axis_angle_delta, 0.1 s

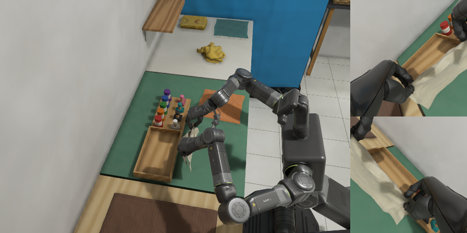R 574 -75 147, 10 0 -100, 97 21 9, 0, tips 15 44 122, 25 53 124, 1 53 125, -11 43 56, -22 41 51. L 573 127 176, 9 0 -100, -98 17 -9, 0, tips 17 -43 122, 23 -56 125, 6 -53 124, -10 -43 56, -22 -42 51. Base. Camera 431 1017 1327, 15 -69 -71, -98 -20 -1

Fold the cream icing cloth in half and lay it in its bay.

right position: 3.1 0.0 -0.1; rotation: 0.01 -1.00 -0.01 2.5; thumb: 0.4 2.4 -1.3; index: -0.5 -1.3 -0.6; middle: 0.4 -1.4 -0.8; ring: 0.0 0.0 0.0; little: 0.0 0.0 0.0
left position: 3.1 0.0 0.1; rotation: 0.02 -1.00 0.00 2.9; thumb: 0.2 -2.5 -1.3; index: -0.3 1.4 -0.6; middle: -0.1 1.1 -0.6; ring: 0.0 0.0 0.0; little: 0.0 0.0 0.0
base: 0.0 0.0 0.0
